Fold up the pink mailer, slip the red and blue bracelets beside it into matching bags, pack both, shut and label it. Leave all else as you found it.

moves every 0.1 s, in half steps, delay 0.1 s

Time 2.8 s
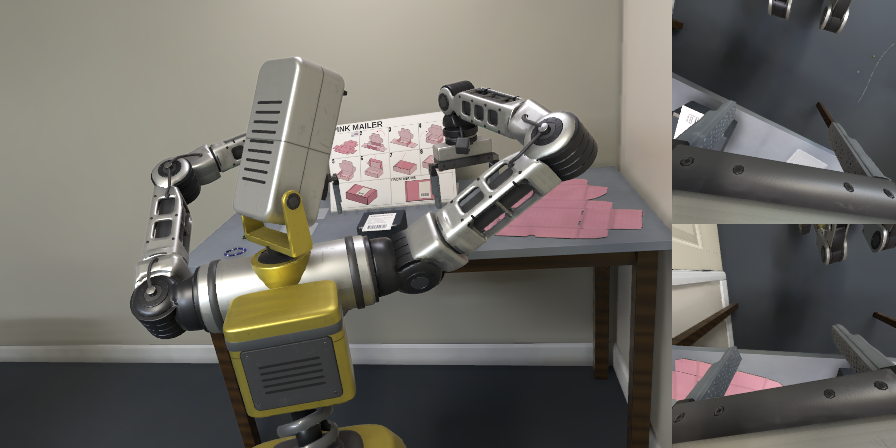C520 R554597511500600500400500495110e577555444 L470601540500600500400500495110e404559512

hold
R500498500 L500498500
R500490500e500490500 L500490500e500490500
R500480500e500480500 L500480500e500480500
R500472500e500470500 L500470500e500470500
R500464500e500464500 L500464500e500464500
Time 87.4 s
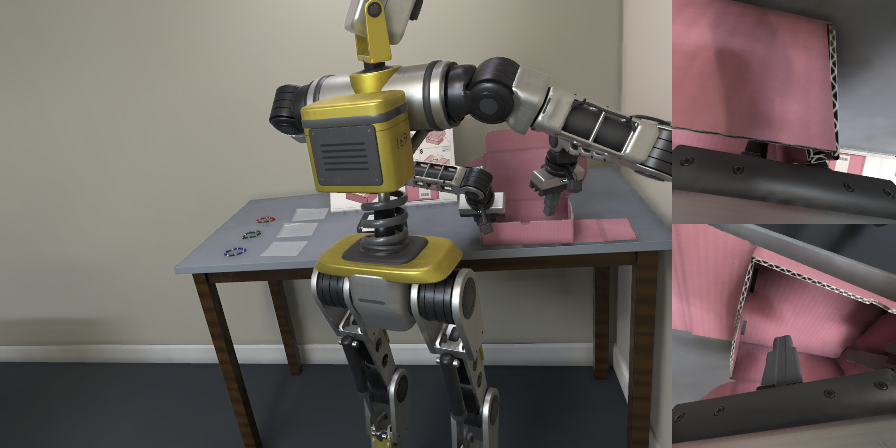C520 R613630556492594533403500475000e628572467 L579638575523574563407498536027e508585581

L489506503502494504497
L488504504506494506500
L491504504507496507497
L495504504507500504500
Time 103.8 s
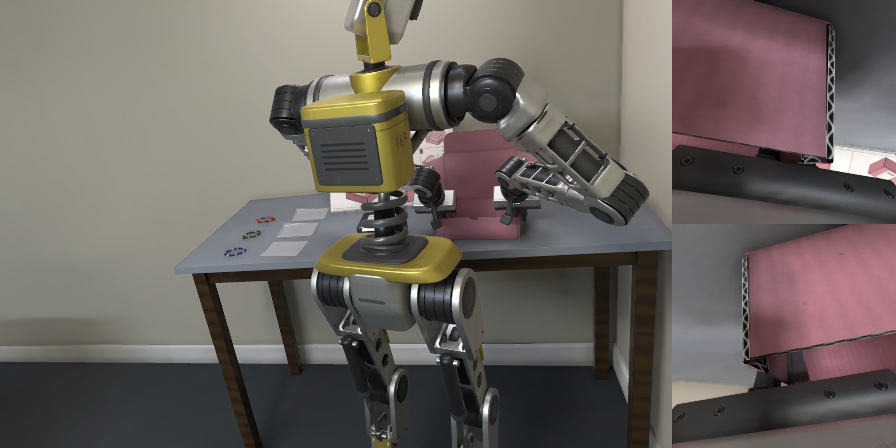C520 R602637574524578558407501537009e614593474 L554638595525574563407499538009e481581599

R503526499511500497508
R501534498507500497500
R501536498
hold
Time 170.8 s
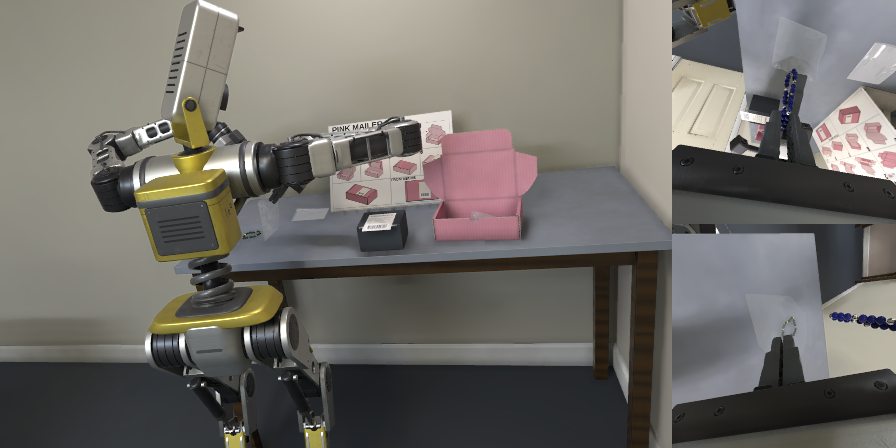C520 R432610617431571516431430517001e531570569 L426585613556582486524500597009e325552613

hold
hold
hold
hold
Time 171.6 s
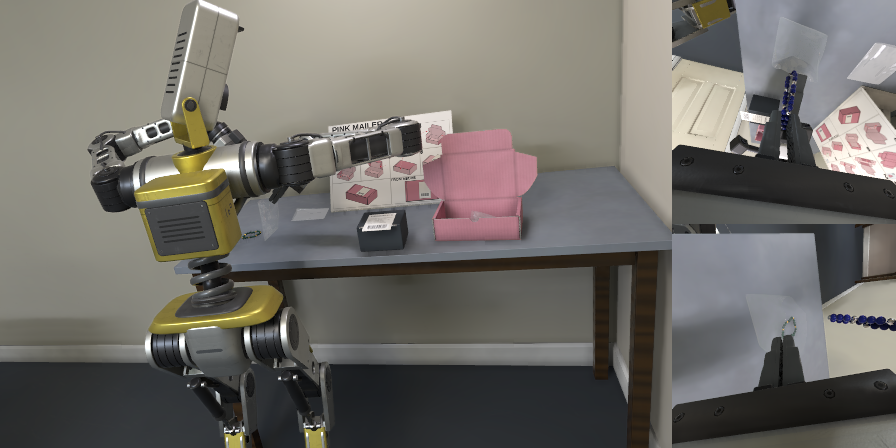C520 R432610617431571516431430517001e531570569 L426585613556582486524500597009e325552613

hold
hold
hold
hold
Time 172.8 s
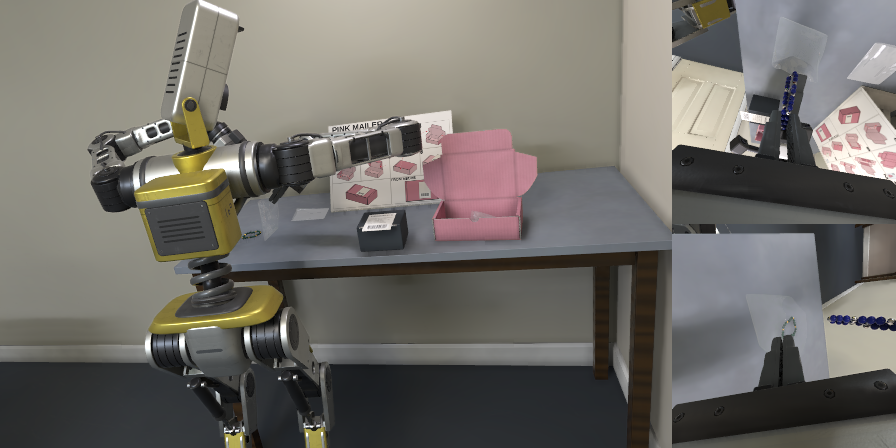C520 R432610617431571516431430517001e531570569 L426585613556582486524500597009e325552613

hold
hold
hold
hold
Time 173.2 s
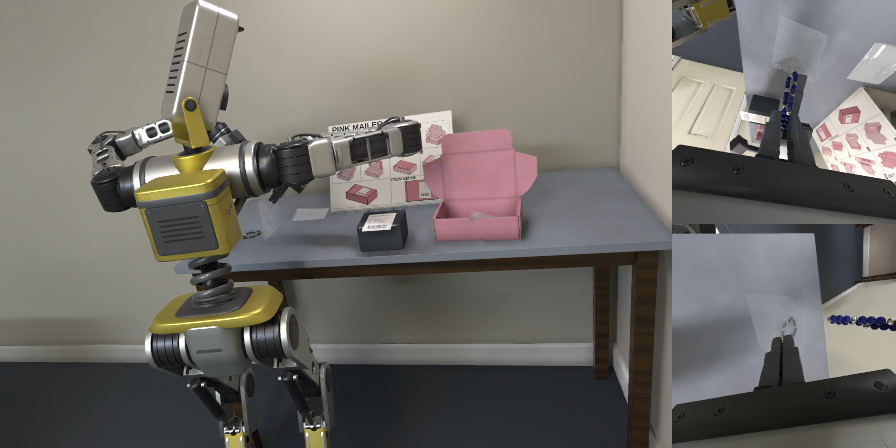C520 R432610617431571516431430517001e531570569 L426585613556582486524500597009e325552613

hold
hold
hold
hold
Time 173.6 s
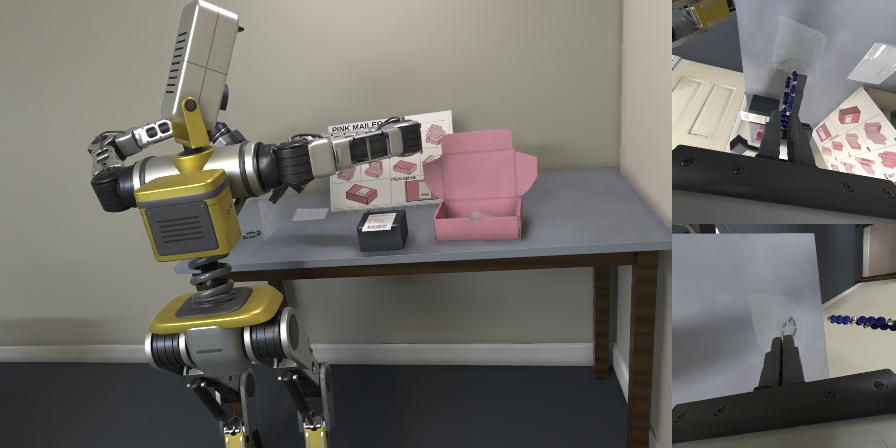C520 R432610617431571516431430517001e531570569 L426585613556582486524500597009e325552613

hold
hold
hold
hold
hold
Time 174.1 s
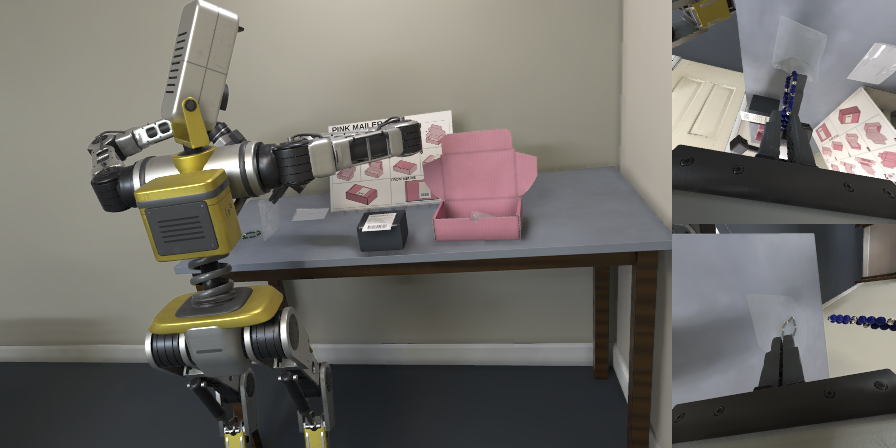C520 R432610617431571516431430517001e531570569 L426585613556582486524500597009e325552613

hold
L511512497
L522524495
L528530493
L525530494
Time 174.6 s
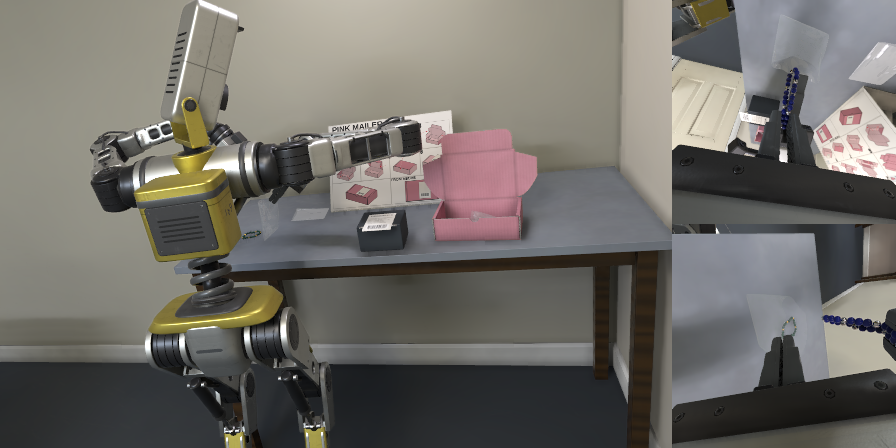C520 R432610617431571516431430517001e531570569 L428587613555582486524500597009e327553614

L517534496501498498500e511506505
L508538498
L500542500
L496546500
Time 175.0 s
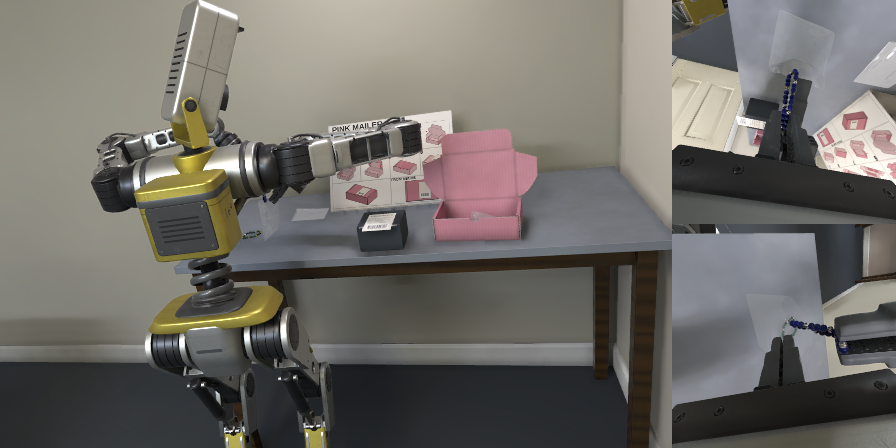C520 R432610617431571516431430517001e531570569 L432594612556582487524500597009e329555615

L494550501
L494550501
L497532501
L497512501
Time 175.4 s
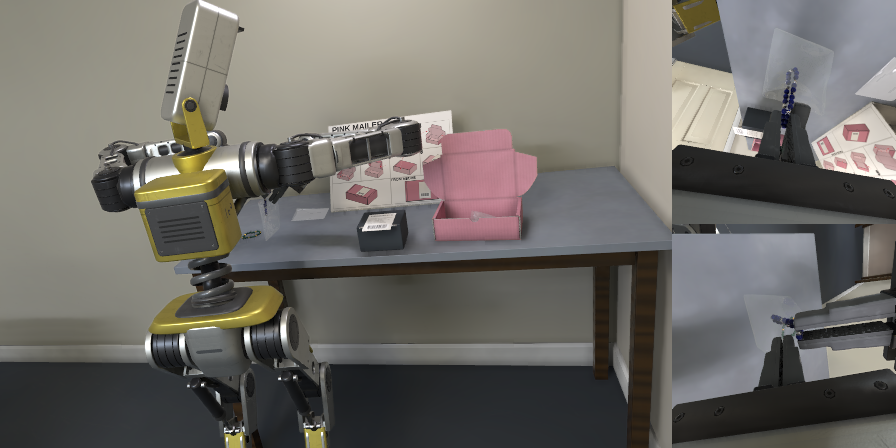C520 R432610617431571516431430517001e531570569 L431605612556582486524500597009e328561615

hold
L500502500
hold
hold
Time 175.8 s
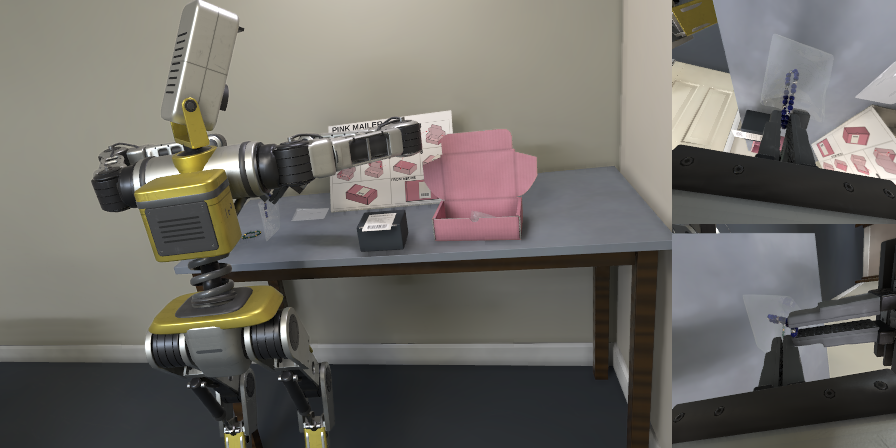C520 R432610617432571516431430517001e531570569 L431606612556582487524500597009e328562615

hold
hold
hold
R500494500e500490500 L500496500e504490500
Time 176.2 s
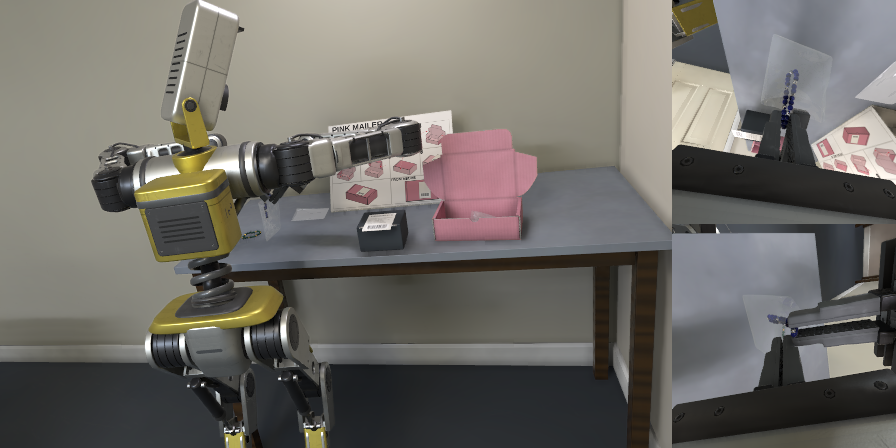C520 R432610617432571516431430517001e531570569 L431606612556582487524500597009e328561615

R500480500e500476500 L500482500e504476500
R500462500e500460500 L500466500e502460501
R500450500e500452500 L500454500e502452501
R500444500e500450500 L500448500e502450501
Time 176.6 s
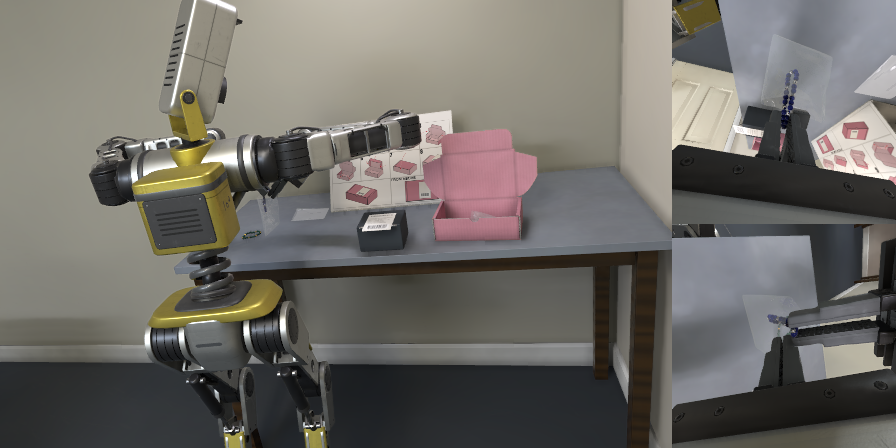C520 R432604617432571516431430517001e531565569 L431600612556582487524500597009e328557615

R500444500e500452500 L500448500e503450502
R500452500e500454500 L500454500e503452502
R500464500e500458500 L500468500e503458502
R500482500e500472500 L500486500
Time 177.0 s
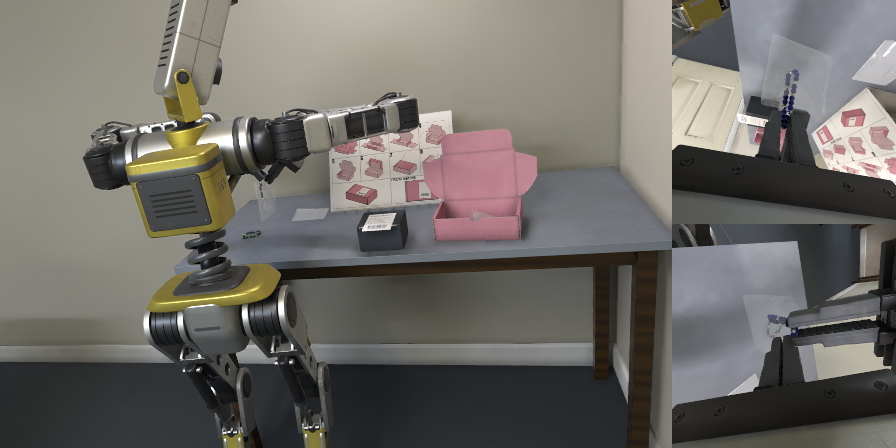C520 R432594617432571517431430517001e531555569 L431590612556582487524500597009e328546615

Re500490500
hold
hold
hold
hold
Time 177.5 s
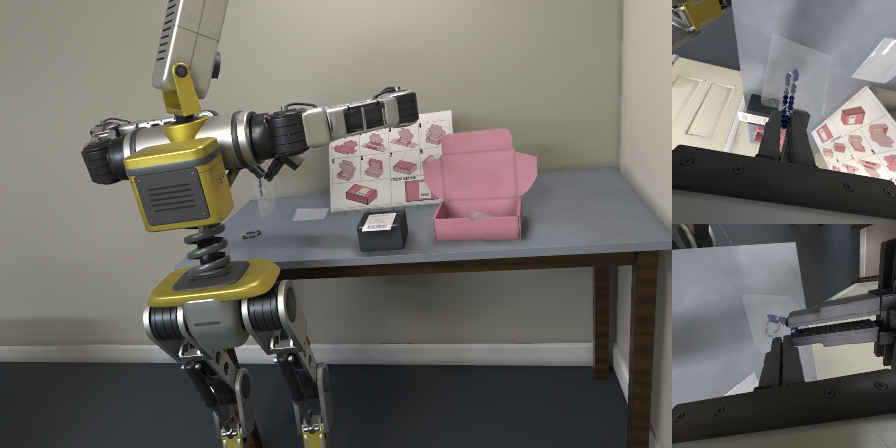C520 R432593617432571516431430517001e531551569 L431589612556582487524500597009e328543615

hold
L500500500499500502515
hold
hold
L502502501
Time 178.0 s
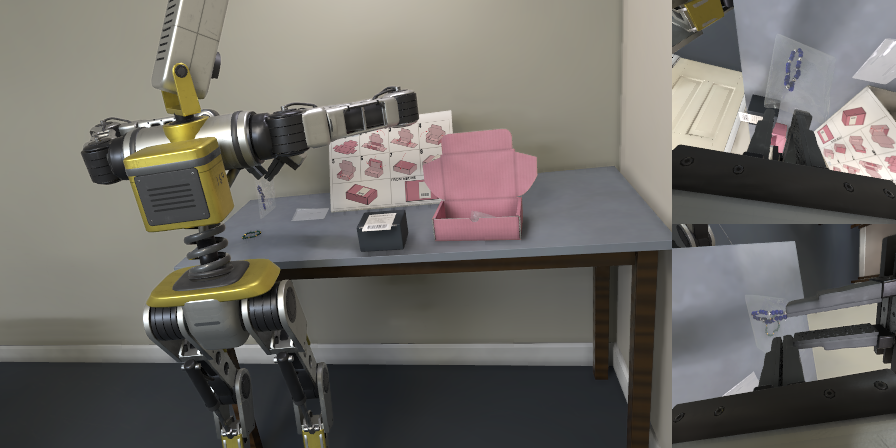C520 R432592617432571517431430517001e531551569 L431588612556582486524500597024e328543615

L493488503
L479466508
L450464512500494507512
L418486515500484519500
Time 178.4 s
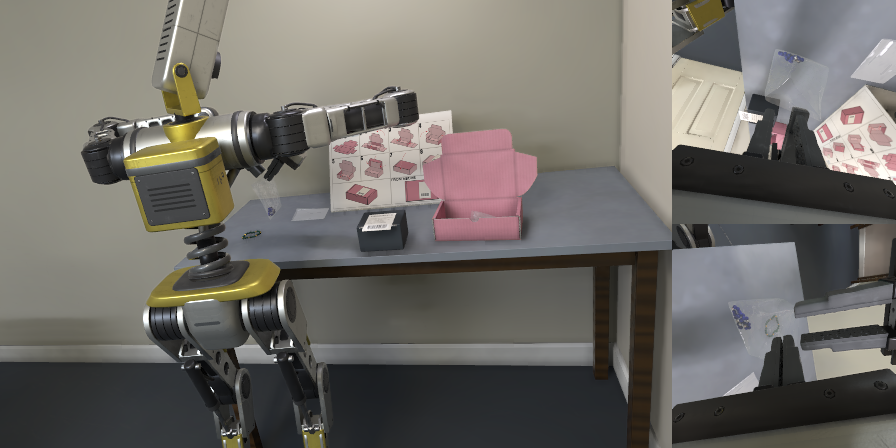C520 R432592617431571517431429517001e531551569 L429585613556582486524500597024e326542614

R507498504502496492500 L398506517499478528500e447472467
R520494513505486480500 L392514518499476532500e448474466
R531490519507480469500 L391516517499476532500e449482464
R535490519509478466500 L391516517499476532500e454486464
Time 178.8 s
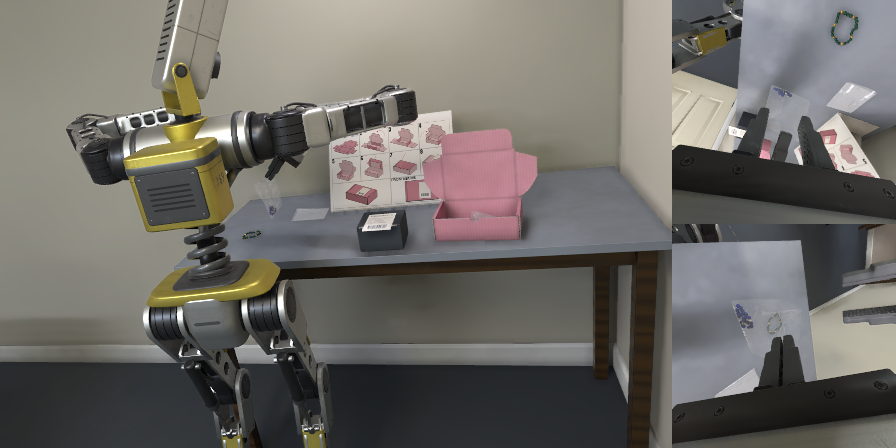C520 R434592618436575515426434512001e530550571 L409585616542590493509503599036e315537608

R535490519510478464500 L391514517500476535500e462484467
R534490521509478463500 L391512517500474535500
R536488522509480463500 L391512517499474532500
R536488522509480466500 L389514516499476532500
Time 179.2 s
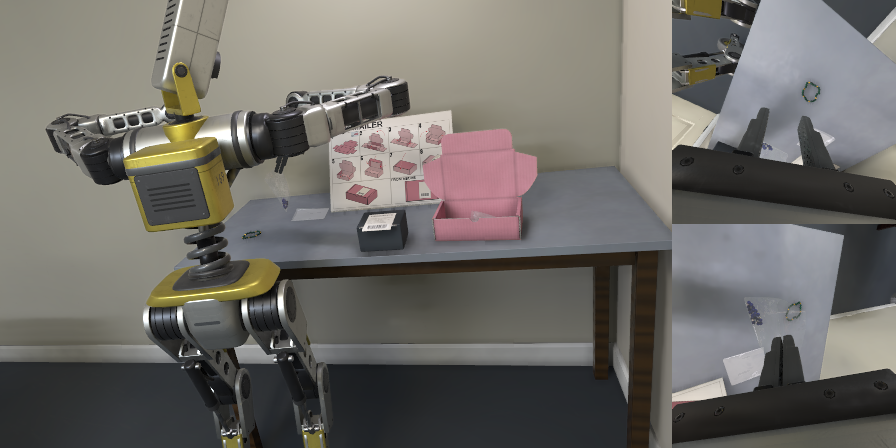C520 R441589622455588512411455495001e527544576 L386588619520598498490504599036e306535600

R536488522509478466500 L414510513500482526500
R536488522509478466500 L458504507501490514500
R528490520508484472500
R514494508504492486500
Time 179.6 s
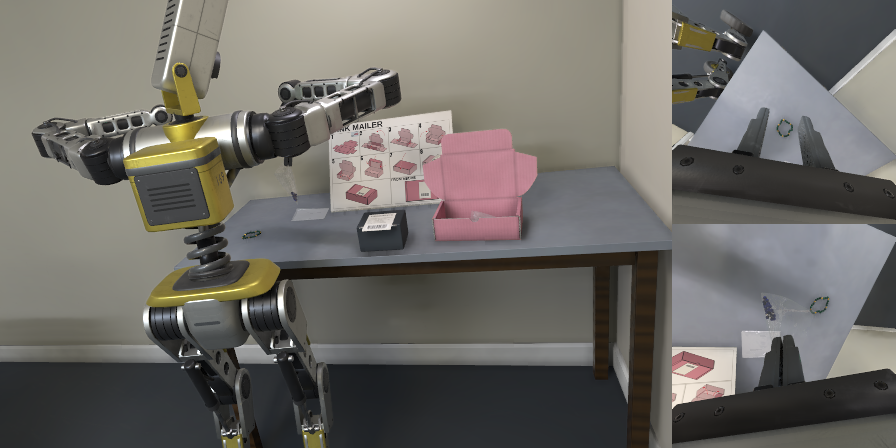C520 R449587627476596513405479478001e522539581 L369590622504600499477501597036e300535595

R503498502
hold
hold
hold
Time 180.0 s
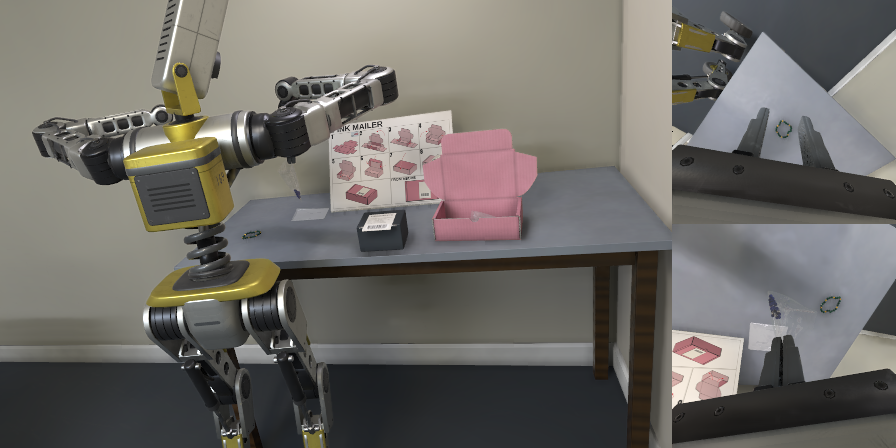C520 R451586628482597514404486474001e521537582 L369590622503600499476501597036e300535595

hold
hold
hold
hold
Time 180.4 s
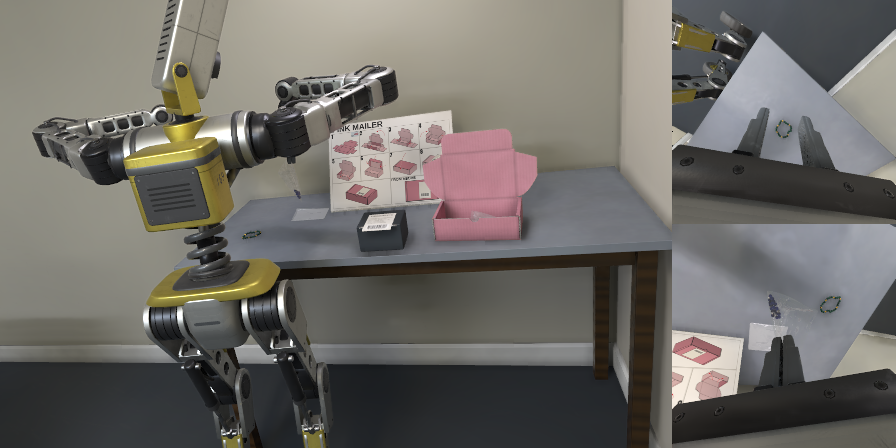C520 R451586628482597514404486475001e521537582 L369590622503600499476501597036e300535595

B499500497
B498500489
B496500479
B494500469
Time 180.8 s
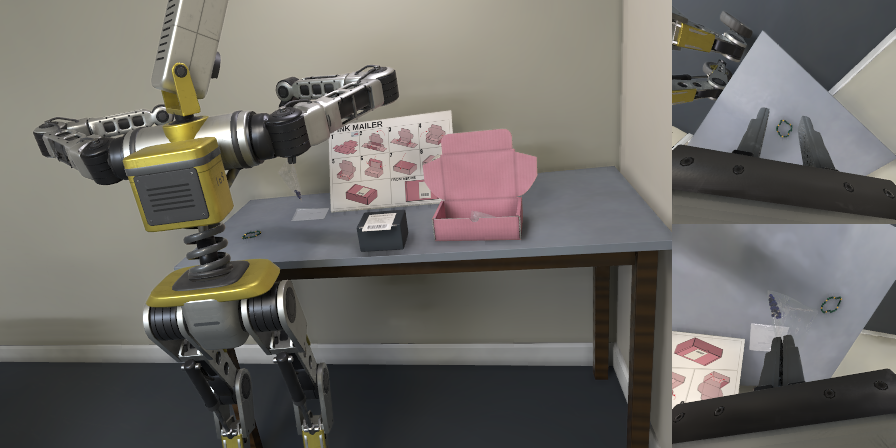C520 R452586627482597514404486476001e522537580 L370590622503600499478501597036e301535596

B492500461
R501500498 B491501453
L502500501 B489501445
R501500498 B488501437
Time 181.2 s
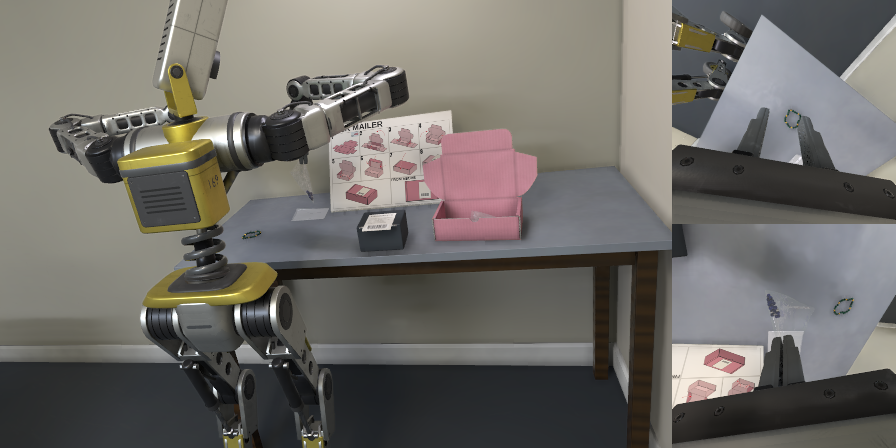C520 R462586619484597516402486486001e527537564 L380590623503600499489501599036e309535605

B486500431
L501500498 B485501427
B485501423
R500498500 L500500500500502500500 B485501420
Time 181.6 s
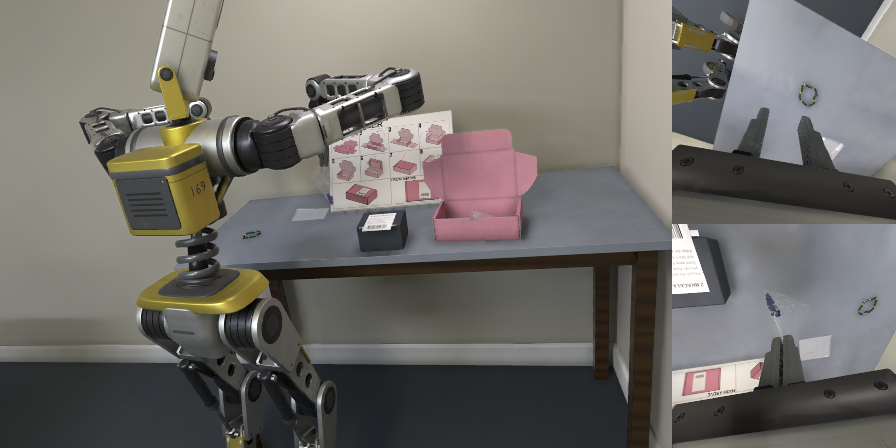C520 R478586601487597519401486506001e531537534 L399590621503600498508501600036e325535617

L500500500 B484501418
R503500499498502499500 B483501417
B483502417
B484502418
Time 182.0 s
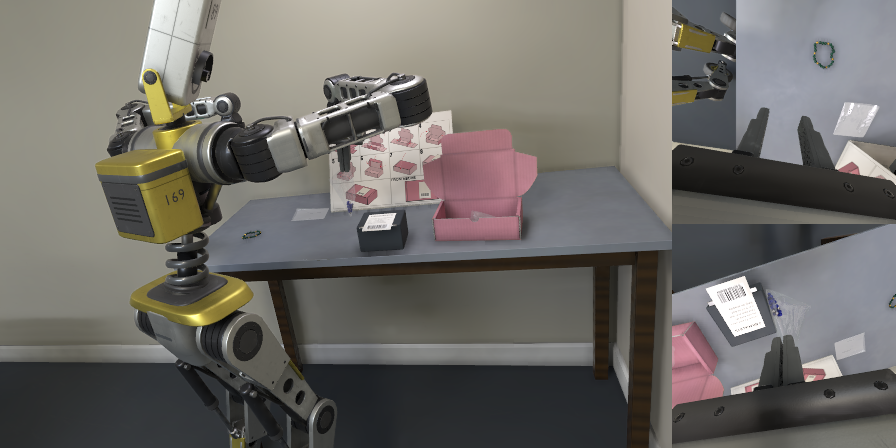C520 R493586575492597521406486530001e527537498 L420590614502600498533502594036e348535628

B485501421
B486501425
B486501430
B487501436
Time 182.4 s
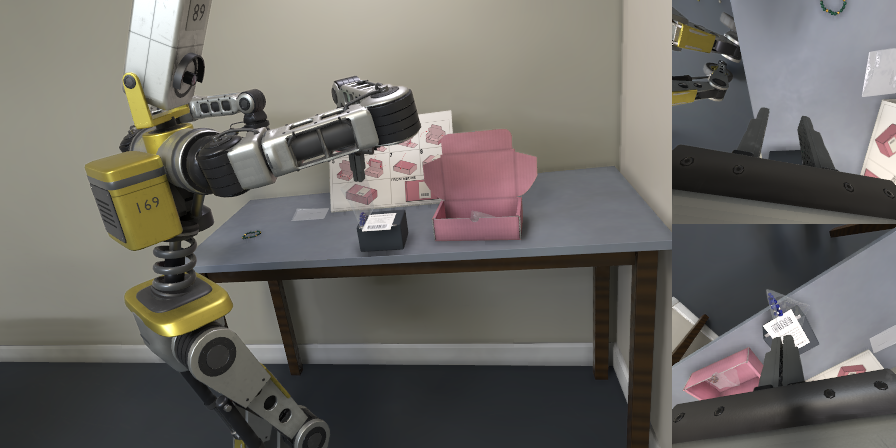C520 R500586548497597522415486552001e516537465 L439590602501600497554501584036e372535633

R499500502 B489500443
R499500502 B491500450
B492500458
R499500502 L499500502 B493500466
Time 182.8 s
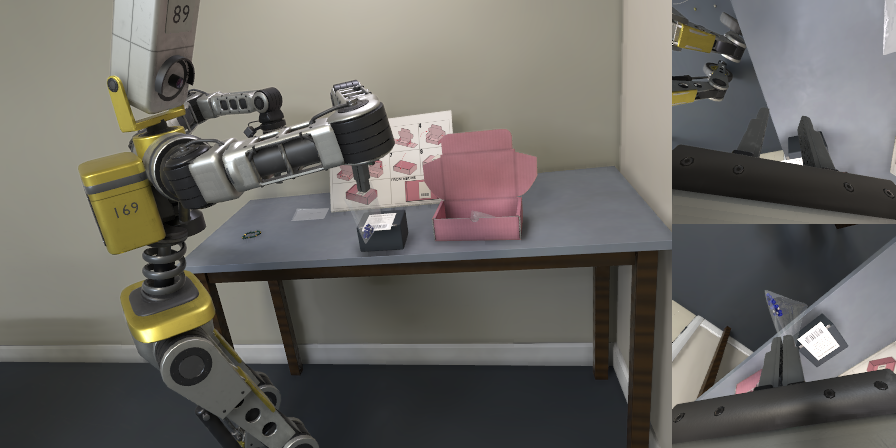C520 R501586527501597522426486566001e502537443 L450590591501600497568501573036e390535633

B495500476
L499500502 B497500485
R501500503500498500500 L499500502500498500500 B499500493
B504500493
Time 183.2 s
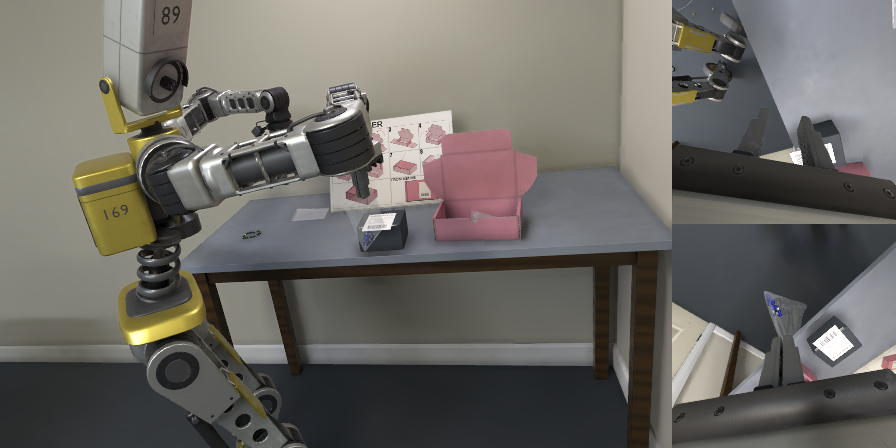C520 R500586518503597522431486571001e495537434 L455590586501600497573501568036e398535632

B511500486
B519500475
L504502500 B526500465
B532499455
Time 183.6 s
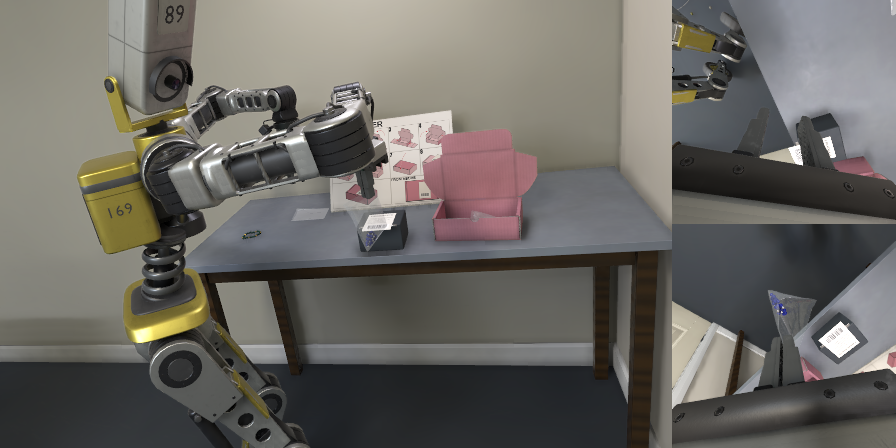C520 R504586515504597522433486573001e496537431 L461590585501600497576501565036e406535633

R501500498500502500500 B538498447
B544497439
R502502497 L502500497 B549497433
B553497427
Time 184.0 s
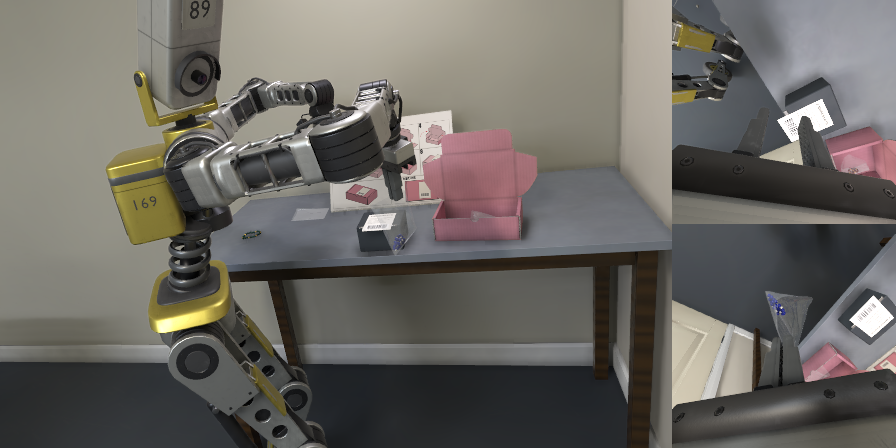C520 R519586503508597521446486583001e498537421 L488590579500600497585501553036e441535635

L501500498 B555496423
B557495420
L501500498500502500500 B559495418
B560496418
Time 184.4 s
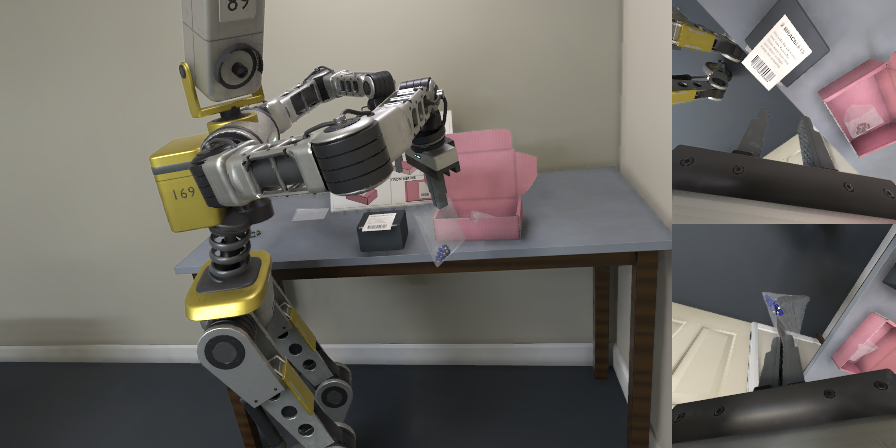C520 R538586481512597519466486593001e499537406 L524590562499600497594501533036e491535627

B559496419
B557496421
B554496424
B551496428
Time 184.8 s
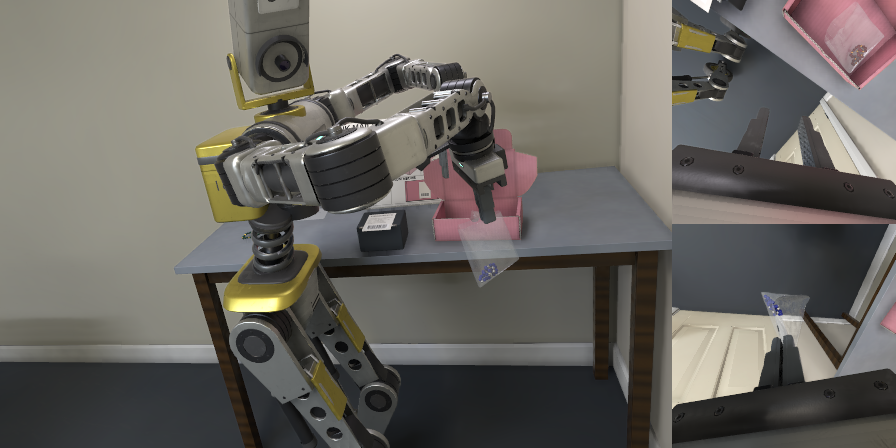C520 R553586454516597515489486598001e497537390 L559590535499600497600502509036e542535607

B547497434
B542498441
L499500502 B537498449
R499498502 B531499458
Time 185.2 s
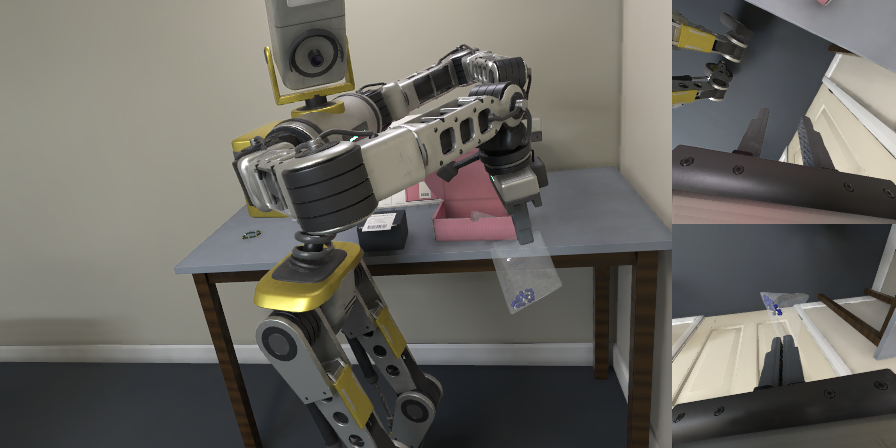C520 R559586429519597512509486599001e491537378 L581590508498600498599502489036e579535581

B524499467
R501498503 B516500477
L498498503 B509500487
R501500503 L498498503500498500500 B503500498
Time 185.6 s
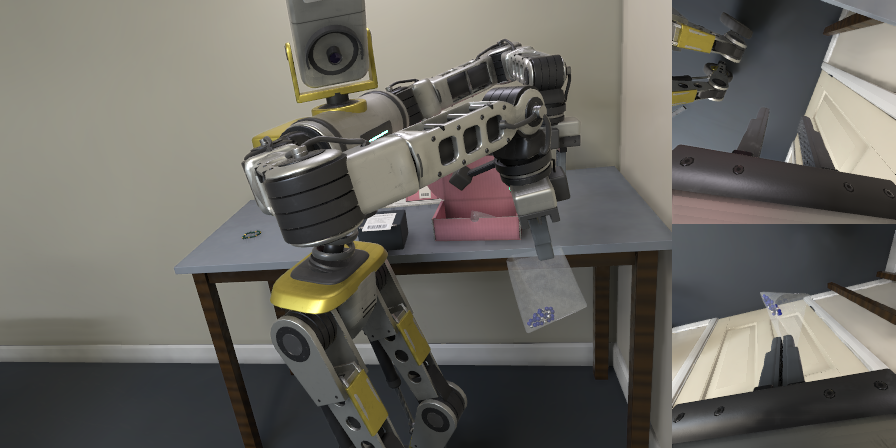C520 R560586416520597510519486597001e488537372 L590590492498600498598502478036e596535565

B500500506
B499500514
B500500521
L502500501 B500500529
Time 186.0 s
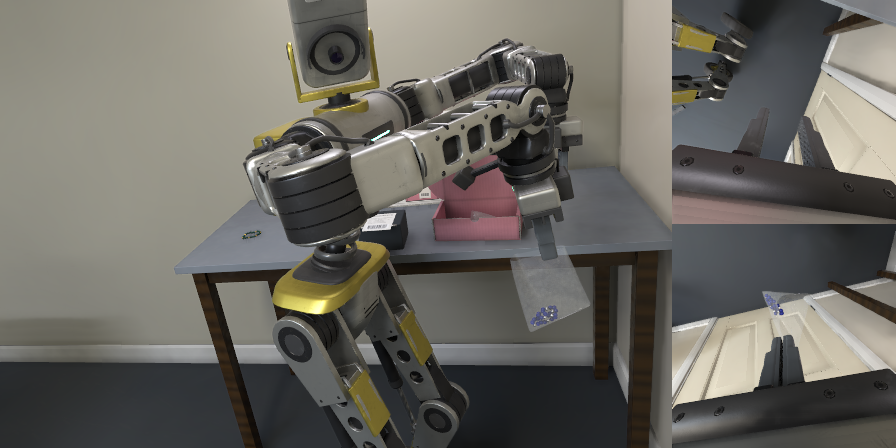C520 R561586416520597510518486597001e490537372 L591590493498600498598502480036e595535566

B500500536
R502498501500498500500 L501500503 B500500543
B501500549
B501500555
